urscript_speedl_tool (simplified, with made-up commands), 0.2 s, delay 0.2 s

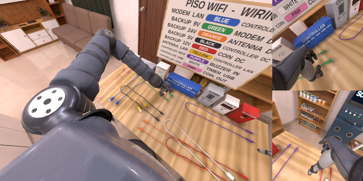R 578 459 -17, 18 94 29, 84 0 -54, 72, tips 15 -12 123, 15 106 124, 6 43 74, -10 40 66, -21 39 60. L 215 576 383, 11 99 -13, -76 0 -65, 11, tips 18 -29 106, 17 -66 108, 6 -43 74, -10 -40 66, -22 -39 60. Base. Head 39 54. Camera 622, 0 81 58, 100 0 0

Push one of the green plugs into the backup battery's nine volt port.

right: speedl(in_tool([-0.009, 0.006, -0.002, -0.02, 0.00, 0.04]), a=5)
right: rq_move(65)
right: set_thumb([0.000, 0.000, 0.000])
right: set_index([0.000, 0.000, 0.000])
right: set_middle([0.000, 0.000, 0.000])
right: set_ring([0.000, 0.000, 0.000])
right: set_little([0.000, 0.000, 0.000])
left: speedl(in_tool([0.006, -0.006, 0.000, 0.00, 0.00, 0.00]), a=5)
left: rq_move(226)
left: set_thumb([0.000, 0.000, 0.000])
left: set_index([0.000, 0.000, 0.000])
left: set_middle([0.000, 0.000, 0.000])
left: set_ring([0.000, 0.000, 0.000])
left: set_little([0.000, 0.000, 0.000])
set_base([0.000, 0.000, 0.00])
set_head([0.00, 0.00])
